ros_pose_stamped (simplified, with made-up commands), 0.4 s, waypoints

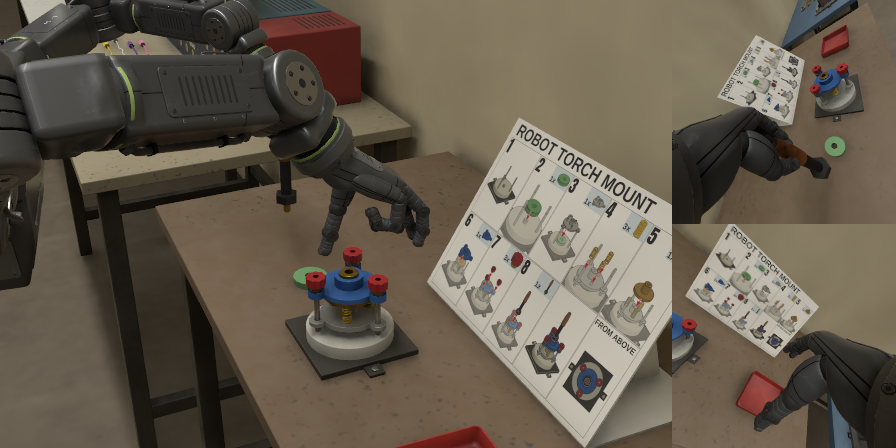R 486 -293 292, 0 0 -100, 100 0 0, 81, tips 13 -11 103, 20 89 104, 5 90 105, -8 33 56, -18 33 50. L 488 189 223, 1 0 -100, -72 70 -1, 14, tips 13 -24 105, 17 -53 107, 3 -49 105, -10 -45 102, -23 -46 92. Base. Camera 260 -1041 715, 22 86 -46, 97 -25 -2
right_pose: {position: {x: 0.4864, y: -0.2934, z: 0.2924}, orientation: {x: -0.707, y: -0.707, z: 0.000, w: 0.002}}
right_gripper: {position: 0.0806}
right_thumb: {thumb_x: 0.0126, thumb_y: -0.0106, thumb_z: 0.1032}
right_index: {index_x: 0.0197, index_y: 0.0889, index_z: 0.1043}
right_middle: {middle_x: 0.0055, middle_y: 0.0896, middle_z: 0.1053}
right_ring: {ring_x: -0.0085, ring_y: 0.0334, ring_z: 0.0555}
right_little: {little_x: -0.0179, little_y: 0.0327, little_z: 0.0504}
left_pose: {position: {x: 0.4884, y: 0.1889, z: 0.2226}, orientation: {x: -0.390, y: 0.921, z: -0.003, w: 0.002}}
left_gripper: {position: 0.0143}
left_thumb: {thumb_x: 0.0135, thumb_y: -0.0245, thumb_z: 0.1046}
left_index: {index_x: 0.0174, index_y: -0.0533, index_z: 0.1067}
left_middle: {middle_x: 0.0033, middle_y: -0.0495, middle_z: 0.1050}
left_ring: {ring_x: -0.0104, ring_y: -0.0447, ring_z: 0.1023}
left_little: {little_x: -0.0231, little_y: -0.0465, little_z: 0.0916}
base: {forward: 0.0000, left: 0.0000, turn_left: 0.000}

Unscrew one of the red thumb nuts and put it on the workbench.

right_pose: {position: {x: 0.4863, y: -0.2934, z: 0.2926}, orientation: {x: -0.707, y: -0.707, z: 0.001, w: 0.002}}
right_thumb: {thumb_x: 0.0125, thumb_y: -0.0103, thumb_z: 0.1033}
right_index: {index_x: 0.0198, index_y: 0.0890, index_z: 0.1043}
right_ring: {ring_x: -0.0086, ring_y: 0.0338, ring_z: 0.0560}
right_little: {little_x: -0.0177, little_y: 0.0327, little_z: 0.0504}
left_pose: {position: {x: 0.4719, y: 0.3003, z: 0.2021}, orientation: {x: -0.411, y: 0.912, z: 0.000, w: 0.000}}
left_gripper: {position: 0.0000}
left_thumb: {thumb_x: 0.0157, thumb_y: -0.0404, thumb_z: 0.0992}
left_index: {index_x: 0.0172, index_y: -0.0388, index_z: 0.1015}
left_middle: {middle_x: 0.0036, middle_y: -0.0481, middle_z: 0.1045}
left_ring: {ring_x: -0.0104, ring_y: -0.0446, ring_z: 0.1023}
left_little: {little_x: -0.0230, little_y: -0.0465, little_z: 0.0916}
base: {forward: 0.0001, left: 0.0000, turn_left: 0.000}
